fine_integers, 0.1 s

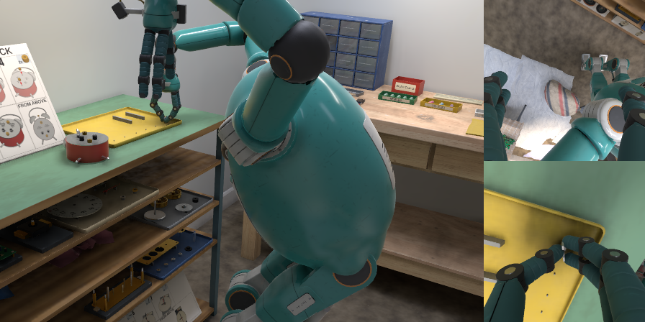R 415 -397 25, 0 -1 -100, -99 11 0, 0, tips 0 -9 145, 12 6 146, -12 6 146. L 248 362 328, 0 0 -100, 0 -100 0, 126, tips 0 75 145, 12 -74 147, -12 -74 147. Base. Camera 14 1334 559, 8 -93 -36, -99 -11 6
41484,-39734,2539,20973,-23338,131,0,0,-861,14500,1152,608,14634,-1152,631,14609,24842,36246,32755,-31416,1,-4,12610,0,7514,14544,1151,-7408,14653,-1151,-7408,14653,0,0,0

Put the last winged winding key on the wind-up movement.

41484,-39733,3639,21075,-23246,131,0,0,-87,14193,1152,-8,14432,-1151,111,14410,24843,36239,32755,-31419,8,-6,12610,0,7514,14544,1151,-7408,14653,-1152,-7408,14653,-11,0,3
